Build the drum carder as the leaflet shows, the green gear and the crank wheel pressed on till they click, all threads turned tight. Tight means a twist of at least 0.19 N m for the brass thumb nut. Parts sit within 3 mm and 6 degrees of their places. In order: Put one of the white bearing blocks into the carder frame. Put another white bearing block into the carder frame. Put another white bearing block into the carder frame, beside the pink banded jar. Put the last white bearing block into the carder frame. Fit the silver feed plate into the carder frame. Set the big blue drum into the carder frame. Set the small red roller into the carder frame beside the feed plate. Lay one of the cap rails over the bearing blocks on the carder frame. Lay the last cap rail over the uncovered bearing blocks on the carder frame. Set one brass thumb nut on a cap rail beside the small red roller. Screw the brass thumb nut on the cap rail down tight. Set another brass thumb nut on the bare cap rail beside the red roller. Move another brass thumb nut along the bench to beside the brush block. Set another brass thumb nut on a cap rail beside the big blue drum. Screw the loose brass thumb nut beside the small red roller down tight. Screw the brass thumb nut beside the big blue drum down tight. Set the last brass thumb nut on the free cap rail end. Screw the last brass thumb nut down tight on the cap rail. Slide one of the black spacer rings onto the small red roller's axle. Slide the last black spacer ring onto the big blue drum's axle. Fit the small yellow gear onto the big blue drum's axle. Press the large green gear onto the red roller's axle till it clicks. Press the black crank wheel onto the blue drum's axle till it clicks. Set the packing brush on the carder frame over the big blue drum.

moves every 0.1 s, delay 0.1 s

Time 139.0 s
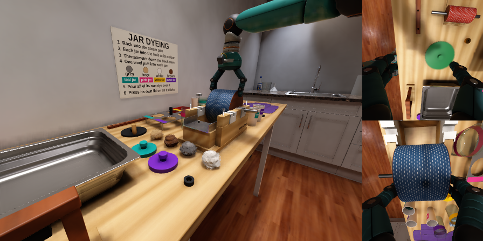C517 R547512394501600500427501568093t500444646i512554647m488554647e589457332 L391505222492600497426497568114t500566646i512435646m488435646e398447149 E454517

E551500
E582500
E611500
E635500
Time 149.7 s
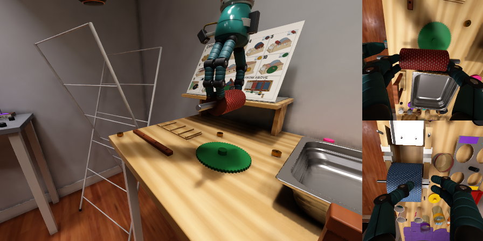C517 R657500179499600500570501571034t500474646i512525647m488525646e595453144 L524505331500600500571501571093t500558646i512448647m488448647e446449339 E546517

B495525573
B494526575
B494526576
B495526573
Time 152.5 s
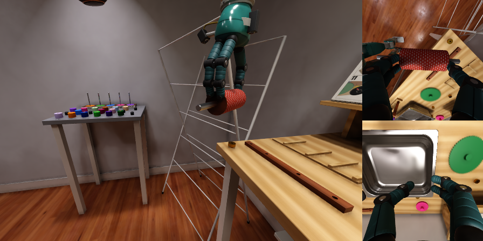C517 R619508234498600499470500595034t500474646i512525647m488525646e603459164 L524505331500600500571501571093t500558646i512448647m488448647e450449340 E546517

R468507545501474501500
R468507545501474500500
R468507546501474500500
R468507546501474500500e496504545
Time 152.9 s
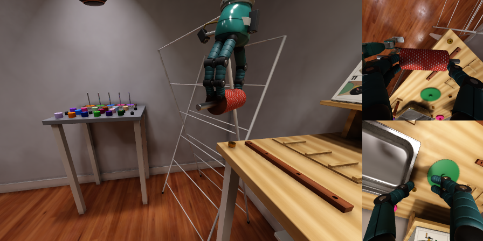C517 R604512256498600499432499573034t500474646i512525647m488525646e604463182 L524505331500600500571501571093t500558646i512448647m488448647e450449340 E546517

R468508545501474500500
R468507545501475501500
R468508545501475501500
R468507546501474500500
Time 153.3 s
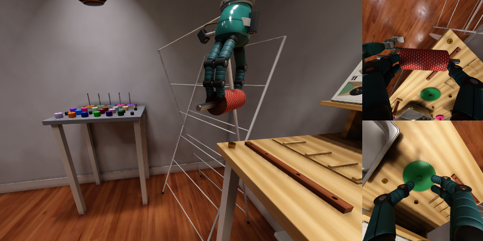C517 R590515276497600499409497542034t500474646i512525647m488525646e601466202 L524505331500600500571501571093t500558646i512448647m488448647e450449339 E546517

R467507545501474500500
R469509543501475500500
R471512541502476500500e476503540
R474516537502477500500e476505535
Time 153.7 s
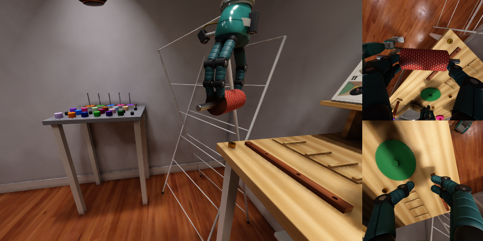C517 R578519292496600498401497510034t500474646i512525647m488525646e591468222 L524505331500600500571501571093t500558646i512448647m488448647e450449339 E546517

R478521532501479500500e477509530
R485534521501485500500e484517520
R493542511501491500500e492522509
R498535504501495500500
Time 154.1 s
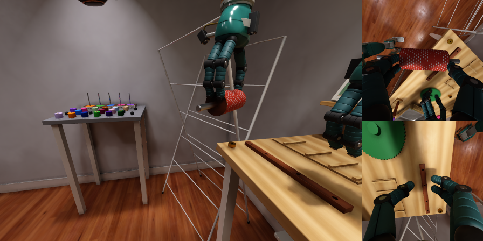C517 R570530304497600499401496483034t500474646i512525647m488525646e584474231 L524505331500600500571501571093t500558646i512448647m488448647e450449339 E546517

R500523501
R500511500
hold
R500501500
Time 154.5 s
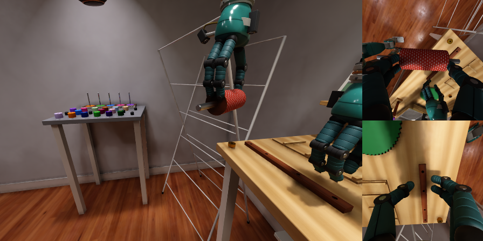C517 R570539305496600499402496480034t500474646i512525647m488525646e583478231 L524505331500600500571500571093t500558646i512448647m488448647e450449339 E546517

hold
hold
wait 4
R500499499
hold
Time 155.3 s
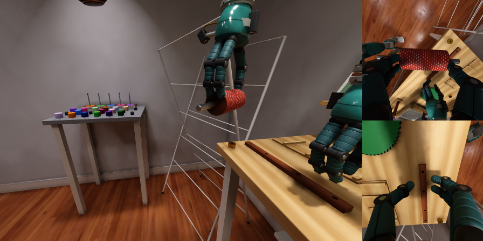C517 R570539305496600499402496481034t500474646i512525647m488525646e583478231 L524505331500600500571501571093t500558646i512448647m488448647e450449339 E546517

hold
hold
R499513497
R499526495
R499531496
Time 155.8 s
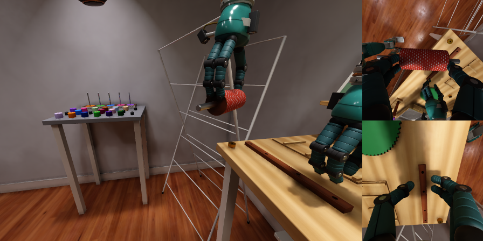C517 R570545304496600499402496481034t500474646i512525647m488525646e584481230 L524505331500600500571501571093t500558646i512448647m488448647e450449339 E546517

R500526498
R500516499
R500506500
hold
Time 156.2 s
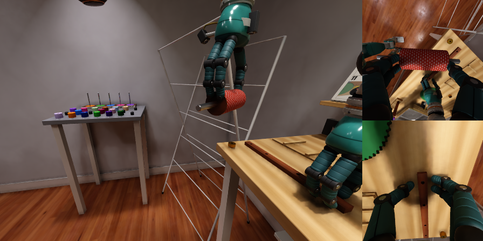C517 R570552303496600499402496481034t500474646i512525647m488525646e583485230 L524505331500600500571500571093t500558646i512448647m488448647e450449339 E546517

hold
Rt500505500i500496500m500496500
Ri500495500m500495500
Rt500505500i500495500
Rt500505500i500495500m500495500
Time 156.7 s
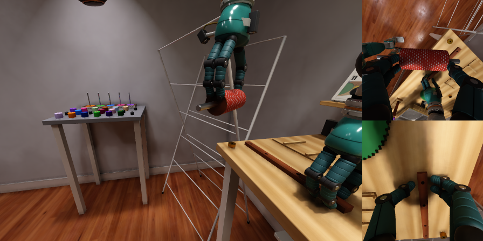C517 R570552303496600499402496480025t500478646i512521647m488521646e583485230 L524505331500600500571501571093t500558646i512448647m488448647e450449339 E546517

Rt500505500i500495500m500495500
Rt500505500i500495500m500495500
Rt500505500i500495500m500495500
Rt500502500i500499500m500499500
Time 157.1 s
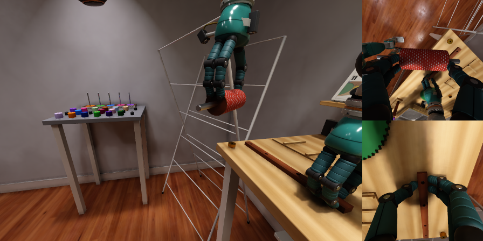C517 R570552303496600499402496480017t500483646i512517647m488517647e583485230 L524505331500600500571501571093t500558646i512448647m488448647e450449339 E546517

Rt500516492i500488495m500488495
Rt500530482i500477489m500477489
Rt500539473i500469483m500469483
Rt500537475
Ri500468483m500468483
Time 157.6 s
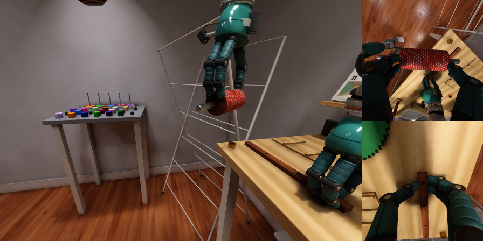C517 R570552303496600499402496480013t500486644i512516646m488516646e583485230 L524505331500600500571501571093t500558646i512448647m488448647e450449339 E546517

hold
hold
R500486500 L513497495500495500500
R499470500 L526494491500489500500
R500458499500501500500e504475499 L533493488500487500500
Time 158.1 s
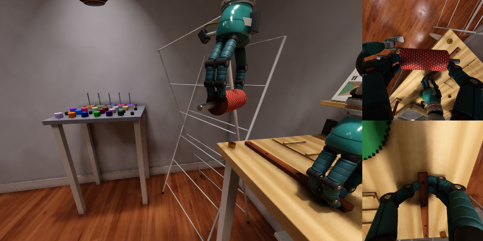C517 R569548303497600499402496480013t500486644i512516646m488516646e584482230 L528504329500600499567501574093t500558646i512448647m488448647e456449338 E546517

R500454498500504500500e504473499 L533494489500487500500
R500453498500507500500e503474499 L532494489500487500500
R500457497499510500500e502477498 L529494490500487500500
R501463494499513500500 L518496493500492500500
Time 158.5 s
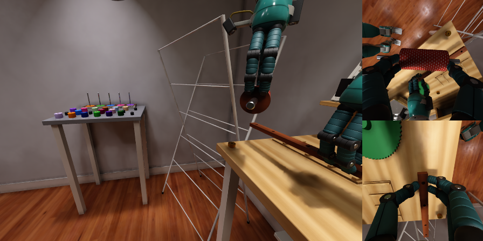C517 R570529303497600499401497488013t500486644i512516646m488516646e585471229 L542502325499600499551501586093t500558646i512448647m488448647e469448334 E546517

R502467491500515500500 L506498497
R503473488500516500500 L500499500
R502477485499517500500
R504483482499518500500
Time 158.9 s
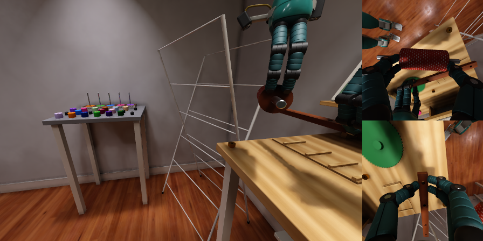C517 R571514298497600499401497514013t500486644i512516646m488516646e588465225 L545502324499600499547501588093t500558646i512448647m488448647e471448334 E546517

R505485480500518499500
R505486479500518499500
R505487479499518500500t500535477
R505487479499518500500
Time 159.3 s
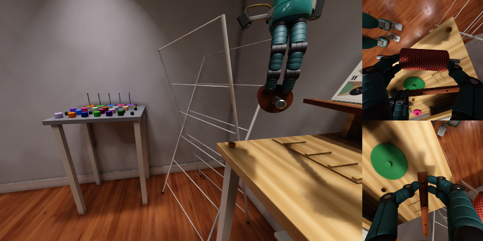C517 R573508289498600500408498540013t500486644i512516646m488516646e593462218 L545502324500600499547501588093t500558646i512448647m488448647e471448334 E546517

R504487479500518500500e509490481
R505487479500518500500e509489480
R505487478499518500500
R505488478499518500500
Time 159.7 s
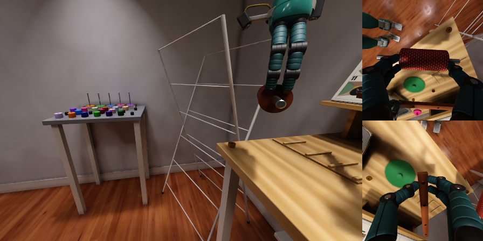C517 R575503280499600500423499563013t500486644i512516646m488516646e597458210 L545502324500600499547501588093t500558646i512448647m488448647e471448334 E546517

R504487479500518499500
R505487479500518499500
R504488480500516500500
R503493488500510500500
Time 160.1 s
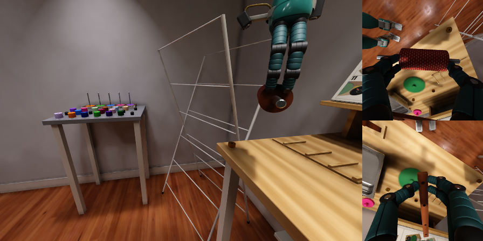C517 R577497271500600500442500581013t500486644i512516646m488516646e599455201 L545501324500600499547501588093t500558646i512448647m488448647e471448334 E546517

R501498496 Lt500456494
hold
hold
hold
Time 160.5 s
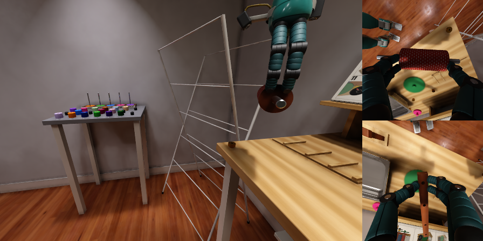C517 R577497270500600500444500583013t500486644i512516646m488516646e600455200 L545502324500600499547501588093t500558646i512448647m488448647e471448334 E546517

hold
L500499499
L500499499
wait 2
B500498497
B498494488
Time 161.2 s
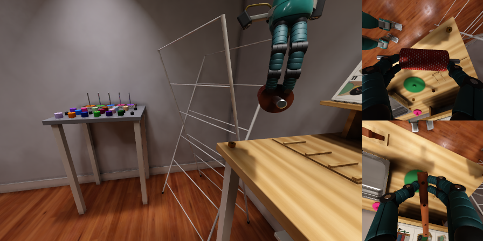C517 R577497270500600500444500583013t500486644i512516646m488516646e600455200 L545501323500600499547501588093t500558646i512448647m488448647e471448334 E546517

B496489476
B493483463
R501499497 B491477452
B490472442
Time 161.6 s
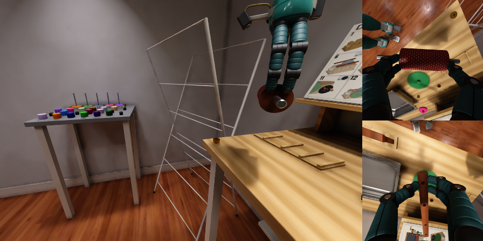C517 R577497270500600500444500583013t500486644i512516646m488516646e599455204 L545501323500600499547501588093t500558646i512448647m488448647e468448335 E546517

Rt500535478i500467482m500467482 B488469435
B487467430
B486466427
L499498499 B486465426
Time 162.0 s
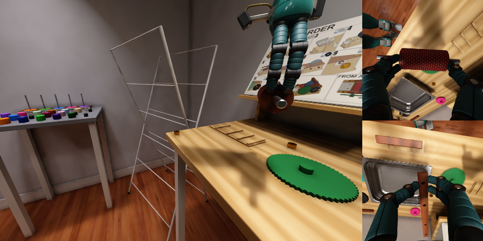C517 R577497270500600500444500583013t500486644i512516646m488516646e600455200 L545501323499600499547501588093t500558646i512448647m488448647e471448334 E546517

B486466428
B487468431
B488471437
B490475445
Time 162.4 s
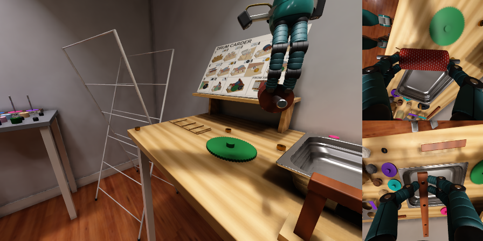C517 R577497270499600500444499583013t500486644i512516646m488516646e599455200 L545501323499600499547501588093t500558646i512448647m488448647e471448334 E546517

B492479455
B494484466
B497490479
B499496491
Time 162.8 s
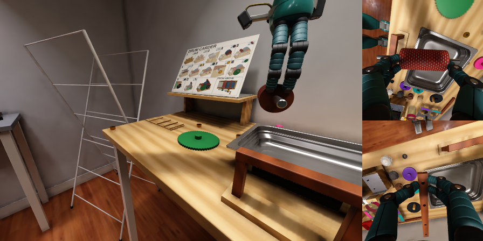C517 R577497270499600500444499583013t500486644i512516646m488516646e599455201 L545501323499600499547501588093t500558646i512448647m488448647e471448334 E546517

B501497493
B502492485
B504485473
B505479462
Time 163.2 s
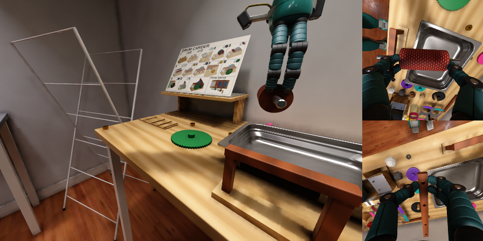C517 R577496270500600500444500583013t500486644i512516646m488516646e600455200 L545501323500600499547501588093t500558646i512448647m488448647e472448333 E546517

B506474451
B507470443
B508467438
B508465434
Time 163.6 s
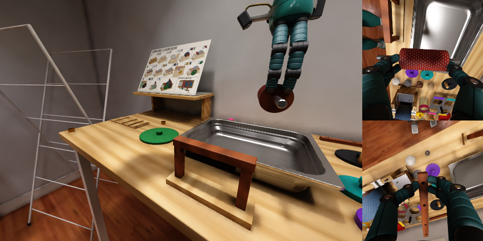C517 R577496270500600500444500583013t500486644i512516646m488516646e598455204 L545501323500600499547501588093t500558646i512448647m488448647e467448334 E546517

B508464431
B508464431
B508464432
Rt500534479m500467481 B508466436
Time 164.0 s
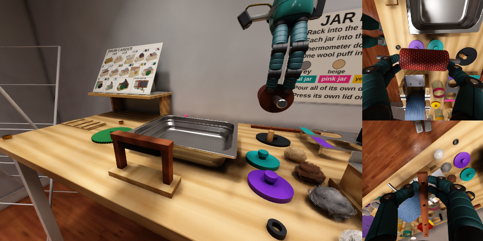C517 R577497270500600500444500583013t500486644i512516646m488516646e598455204 L545501323499600499547501588093t500558646i512448647m488448647e467448334 E546517

B507470443
B507474450
B506478458
B504484469
